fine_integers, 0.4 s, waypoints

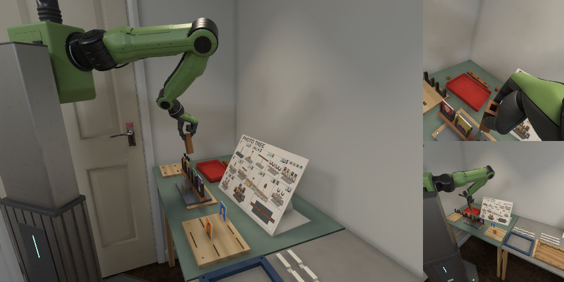R 350 -323 292, 14 16 -98, 81 -58 2, 8, tips 16 31 124, 15 63 125, 7 45 63, -11 43 55. Base. Camera -554 -777 558, 90 33 -28, 34 -94 -3
35016,-32336,29181,-27102,-14030,-2980,784,1620,3093,12390,1539,6290,12463,688,4464,6292,-1066,4334,5547,0,0,0

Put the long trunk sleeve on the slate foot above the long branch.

34872,-33201,27966,-27554,-11036,-3905,0,1620,4993,11790,1866,4378,11753,687,4470,6293,-1069,4341,5550,15,0,4
